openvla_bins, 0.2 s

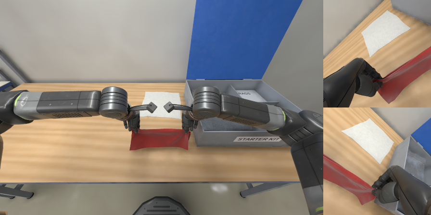R 108 99 488, 0 86 52, 0 -52 86, 0, tips 15 39 124, 22 50 126, 4 49 125, -13 47 121, -28 49 110. L -116 100 488, 0 85 52, 0 52 -85, 0, tips 17 -40 123, 22 -52 126, 4 -46 125, -13 -47 122, -28 -49 109. Base. Head 0 38. Camera 528, 0 -72 -69

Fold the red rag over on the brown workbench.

128 127 135 115 127 129 0 128 128 128 128 128 128 128 128 128 128 128 128 128 128 128 128 127 135 114 127 128 0 128 128 128 128 128 128 128 128 128 128 128 128 128 128 128 128 128 128 128 128
